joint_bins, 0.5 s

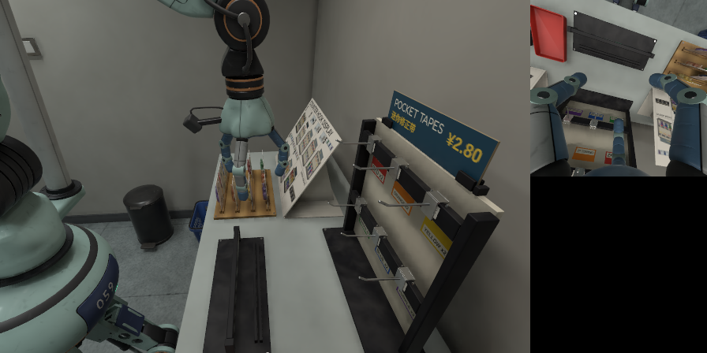R joints -6 6 109 -2 58 -69, 411 40 278, 1 -1 -100, 24 97 -1, 98, tips 0 -58 147, 49 28 147, -49 28 147. Torso joints 287. Base. Camera 420 -374 530, 4 85 -53, 100 -6 -2

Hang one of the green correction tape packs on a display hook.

74 120 164 120 102 219 169 128 132 128 129 129 128 127 129 128 128 128 128 128
